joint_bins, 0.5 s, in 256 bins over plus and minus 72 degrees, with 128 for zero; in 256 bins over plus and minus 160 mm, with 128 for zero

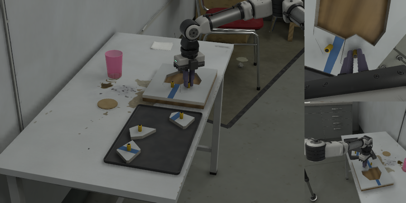R joints 44 96 -102 98 95 -77 84, 763 35 799, 0 0 -100, -52 -86 0, 12. Torso joints 587. Base. Camera -168 1554 1701, 52 -71 -48, -81 -59 0

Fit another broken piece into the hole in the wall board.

128 128 128 128 128 128 128 75 128 128 128 128
